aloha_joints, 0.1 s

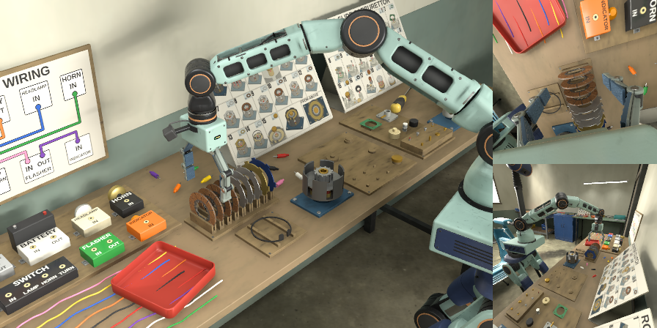R joints -10 56 35 61 -30 71 -39, 604 285 941, 0 1 -100, 98 -18 0, 119. Torso joints 355. Base. Camera -227 1211 1778, 52 -67 -53, -80 -60 -2
[-0.168, 0.981, 0.605, 1.058, -0.518, 1.240, -0.675, 0.86, 0.355, 0.000, 0.000, 0.000]

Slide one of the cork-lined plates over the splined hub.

[-0.173, 0.987, 0.600, 1.057, -0.523, 1.231, -0.671, 0.86, 0.354, 0.000, 0.000, 0.000]
